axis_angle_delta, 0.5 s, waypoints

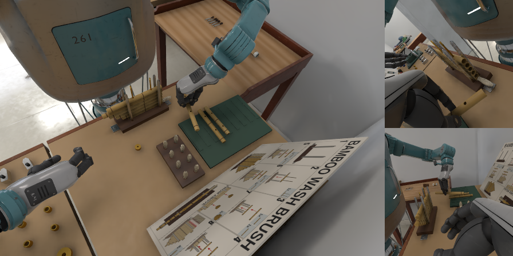R 375 -204 133, -71 27 -65, 35 94 0, 28, tips 15 26 124, 24 68 126, 6 68 125. L 362 142 77, 0 -1 -100, 23 97 -1, 1, tips 15 -35 124, 17 -58 126, 7 -44 69. Base. Camera 678 -138 586, -39 39 -84, 60 79 9

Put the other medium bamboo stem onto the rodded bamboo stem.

right position: 0.0 0.0 0.0; thumb: 0.0 0.0 0.0; index: 0.0 0.0 0.0; middle: 0.0 0.0 0.0
left position: -4.7 -5.4 8.2; rotation: 0.01 0.00 -1.00 49.8; gripper: 0.0; thumb: 0.2 -1.5 -0.5; index: 0.2 1.5 -0.6; middle: 0.0 0.0 -0.5
base: 0.0 0.0 0.0
